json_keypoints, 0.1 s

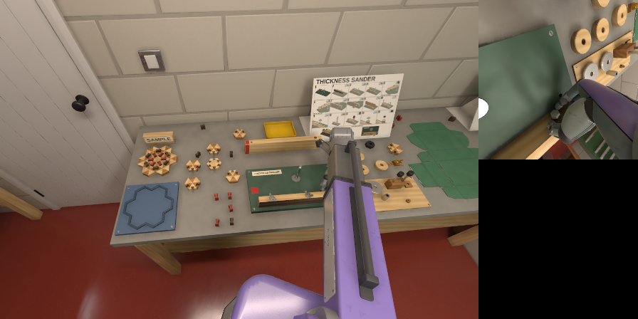R 557 12 47, -71 24 -66, 33 -71 -62, 11, tips 15 26 122, 15 69 123, 7 36 85, -9 31 78, -18 32 68. Base. Camera 27 196 829, 57 20 -80, 33 -94 0
{"arm": {"points": [642.5, -16.4, 126.1, 551.8, 23.5, 56.7, 562.0, 1.3, 37.5], "thumb": [15.2, 26.4, 121.9], "index": [15.3, 69.3, 122.9], "middle": [6.6, 35.7, 85.0], "ring": [-8.9, 30.7, 77.6], "little": [-17.6, 31.9, 68.3]}, "base": [0.0, 0.0, 0.000]}

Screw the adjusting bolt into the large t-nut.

{"arm": {"points": [643.9, -21.3, 122.1, 552.9, 21.5, 55.4, 561.0, 3.7, 38.1], "thumb": [15.2, 31.4, 121.9], "index": [15.3, 65.3, 122.9], "middle": [6.6, 36.4, 86.2], "ring": [-9.1, 31.6, 79.3], "little": [-17.5, 32.7, 70.8]}, "base": [0.0, -0.2, 0.000]}
